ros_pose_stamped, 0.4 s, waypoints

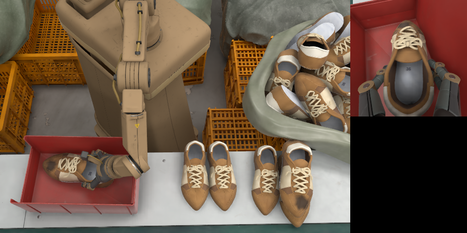R 202 -364 856, -58 -35 -73, -51 86 0, 70, tips 0 -42 122, 10 42 123, -10 42 123. Camera 600 -426 1879, -30 32 -90, 72 70 0
pose: {position: {x: 0.2016, y: -0.3635, z: 0.8559}, orientation: {x: 0.249, y: -0.897, z: 0.096, w: 0.352}}
gripper: {position: 0.0701}
thumb: {thumb_x: 0.0000, thumb_y: -0.0423, thumb_z: 0.1224}
index: {index_x: 0.0097, index_y: 0.0424, index_z: 0.1233}
middle: {middle_x: -0.0097, middle_y: 0.0420, middle_z: 0.1232}

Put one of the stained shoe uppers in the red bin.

pose: {position: {x: 0.2015, y: -0.3635, z: 0.8509}, orientation: {x: 0.249, y: -0.897, z: 0.097, w: 0.351}}
gripper: {position: 0.0554}
thumb: {thumb_x: 0.0000, thumb_y: -0.0241, thumb_z: 0.1209}
index: {index_x: 0.0097, index_y: 0.0264, index_z: 0.1223}
middle: {middle_x: -0.0097, middle_y: 0.0260, middle_z: 0.1222}
